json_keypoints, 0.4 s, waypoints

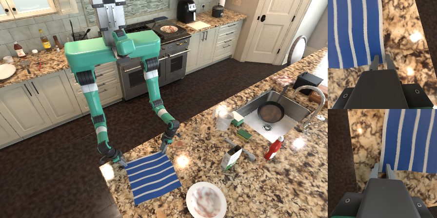R 317 -117 15, 3 37 -93, 100 2 4, 21. L 316 155 15, 4 -37 -93, -100 -2 -4, 21. Base. Camera 1039 -133 1159, -67 28 -69, 38 92 0
{"right": {"points": [313.7, -161.6, 126.5, 296.5, -117.8, 14.2, 337.4, -117.1, 15.7]}, "left": {"points": [310.7, 199.0, 126.5, 295.2, 154.6, 14.2, 336.1, 155.3, 15.8]}, "base": [0.0, 0.0, 0.000]}

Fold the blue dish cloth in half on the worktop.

{"right": {"points": [319.9, -161.4, 124.5, 306.7, -117.2, 12.5, 339.4, -116.8, 13.6]}, "left": {"points": [318.0, 199.2, 124.5, 306.1, 154.6, 12.5, 338.8, 155.3, 13.5]}, "base": [-0.2, -0.4, 0.000]}
